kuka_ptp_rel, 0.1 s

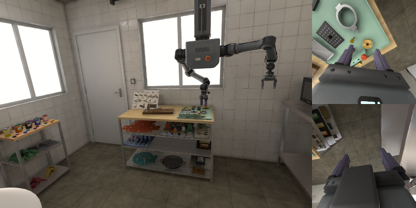R joints 78 126 -106 110 -63 -2 72, 100 -639 337, 0 0 -100, 0 -100 0, 94. L joints 54 -8 -129 104 -67 -43 -22, 88 -10 144, 0 0 -100, -74 -67 0, 62. Torso joints 763. Base. Camera -1780 -101 655, 91 33 -25, 33 -94 -7

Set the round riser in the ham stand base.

R: PTP_REL {A1 0.02, A2 -0.06, A3 -0.10, A4 -0.05, A5 0.08, A6 -0.02, A7 0.00}
L: PTP_REL {A1 -3.72, A2 1.40, A3 -0.36, A4 -3.60, A5 3.96, A6 -2.28, A7 -0.07}
